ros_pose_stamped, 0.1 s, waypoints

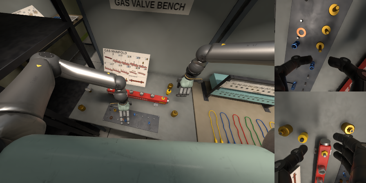R 517 -290 179, -1 1 -100, -100 -2 1, 55, tips 0 -37 144, 23 35 146, 0 36 147, -23 36 147. L 390 103 69, 0 -1 -100, 100 8 0, 29, tips 0 24 129, 23 -102 129, 0 -23 131, -23 -103 129. Base. Head 2 57. Camera 126 3 752, 54 2 -84, 4 -100 0
right_pose: {position: {x: 0.5169, y: -0.2904, z: 0.1786}, orientation: {x: -0.713, y: 0.701, z: 0.006, w: 0.001}}
right_gripper: {position: 0.0554}
right_thumb: {thumb_x: 0.0000, thumb_y: -0.0367, thumb_z: 0.1443}
right_index: {index_x: 0.0230, index_y: 0.0353, index_z: 0.1464}
right_middle: {middle_x: 0.0000, middle_y: 0.0363, middle_z: 0.1468}
right_ring: {ring_x: -0.0230, ring_y: 0.0363, ring_z: 0.1467}
left_pose: {position: {x: 0.3902, y: 0.1034, z: 0.0693}, orientation: {x: 0.677, y: 0.736, z: -0.004, w: 0.004}}
left_gripper: {position: 0.0291}
left_thumb: {thumb_x: 0.0000, thumb_y: 0.0243, thumb_z: 0.1286}
left_index: {index_x: 0.0230, index_y: -0.1022, index_z: 0.1293}
left_middle: {middle_x: 0.0000, middle_y: -0.0225, middle_z: 0.1306}
left_ring: {ring_x: -0.0230, ring_y: -0.1026, ring_z: 0.1292}
base: {forward: 0.0000, left: 0.0000, turn_left: 0.000}
head: {pan: 0.044, tilt: 0.995}

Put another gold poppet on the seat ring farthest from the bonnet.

right_pose: {position: {x: 0.5170, y: -0.2913, z: 0.1782}, orientation: {x: -0.712, y: 0.702, z: 0.006, w: 0.001}}
right_gripper: {position: 0.0555}
right_thumb: {thumb_x: 0.0000, thumb_y: -0.0376, thumb_z: 0.1443}
right_index: {index_x: 0.0230, index_y: 0.0353, index_z: 0.1460}
right_middle: {middle_x: 0.0000, middle_y: 0.0367, middle_z: 0.1469}
right_ring: {ring_x: -0.0230, ring_y: 0.0362, ring_z: 0.1467}
left_pose: {position: {x: 0.3882, y: 0.1071, z: 0.0666}, orientation: {x: 0.677, y: 0.736, z: -0.005, w: 0.002}}
left_thumb: {thumb_x: 0.0000, thumb_y: 0.0242, thumb_z: 0.1286}
left_index: {index_x: 0.0230, index_y: -0.1013, index_z: 0.1296}
left_middle: {middle_x: 0.0000, middle_y: -0.0218, middle_z: 0.1304}
left_ring: {ring_x: -0.0230, ring_y: -0.1026, ring_z: 0.1295}
base: {forward: 0.0000, left: 0.0001, turn_left: 0.000}
head: {pan: 0.044, tilt: 0.990}
